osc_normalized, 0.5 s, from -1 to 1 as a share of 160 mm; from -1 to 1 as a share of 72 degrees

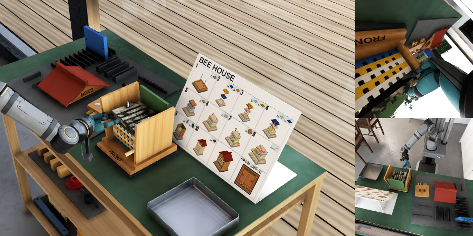R 596 -205 134, 97 -22 -7, 19 94 -28, 20, tips 13 17 105, 12 62 106, 6 37 62. Base. Camera -93 -1333 1131, 51 61 -60, 77 -64 1

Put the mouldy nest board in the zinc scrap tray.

[0.020, -0.063, 0.030, -0.194, 0.008, 0.042, 0.51, 0.000, 0.000, 0.000, 0.000, 0.000, 0.000, 0.000, 0.000, 0.000, 0.000, 0.000, 0.000]
